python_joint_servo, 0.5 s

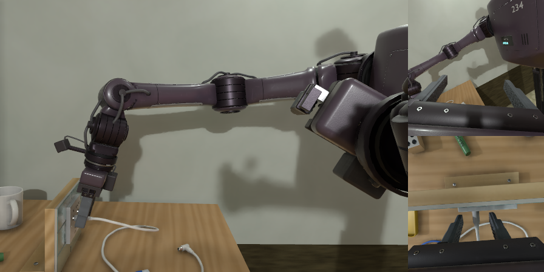R joints 76 35 -76 50 -73 -17 -74, 667 -320 901, 23 -3 -97, -11 -99 0, 50. L joints 95 76 -102 117 -17 72 -139, 359 106 1174, -41 -91 -9, -81 40 -43, 110. Torso joints 757. Base. Camera 607 393 1213, -27 -95 -16, -96 27 8
right.servo_j([1.319, 0.619, -1.326, 0.878, -1.273, -0.290, -1.293])
right.gripper.move(0.050)
left.servo_j([1.662, 1.329, -1.785, 2.047, -0.294, 1.251, -2.428])
left.gripper.move(0.110)
torso.move(0.757)
base.move(0.000, 0.000, 0.000)

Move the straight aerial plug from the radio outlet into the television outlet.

right.servo_j([1.470, 0.781, -1.454, 1.208, -1.376, -0.202, -1.066])
right.gripper.move(0.080)
left.servo_j([1.663, 1.330, -1.780, 2.047, -0.291, 1.252, -2.418])
torso.move(0.754)
